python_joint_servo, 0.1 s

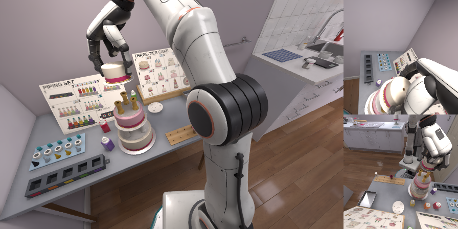R joints -27 15 53 -13 117 -74, 477 337 1232, -19 -8 -98, 32 94 -14, 80, tips 21 16 177, 34 117 178, 9 117 178, -14 61 79, -31 59 72. Torso joints 392. Base. Camera 22 154 1459, 70 -3 -72, -5 -100 0
arm.servo_j([-0.467, 0.266, 0.919, -0.233, 2.035, -1.289])
arm.gripper.move(0.080)
arm.move_thumb(0.021, 0.016, 0.177)
arm.move_index(0.034, 0.117, 0.178)
arm.move_middle(0.009, 0.117, 0.178)
arm.move_ring(-0.014, 0.061, 0.079)
arm.move_little(-0.031, 0.059, 0.072)
torso.move(0.392)
base.move(0.000, 0.000, 0.000)

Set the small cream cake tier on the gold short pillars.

arm.servo_j([-0.467, 0.253, 0.939, -0.222, 2.013, -1.284])
arm.gripper.move(0.065)
arm.move_thumb(0.023, 0.043, 0.174)
arm.move_index(0.033, 0.103, 0.177)
arm.move_middle(0.009, 0.105, 0.176)
arm.move_ring(-0.014, 0.062, 0.079)
arm.move_little(-0.030, 0.059, 0.072)
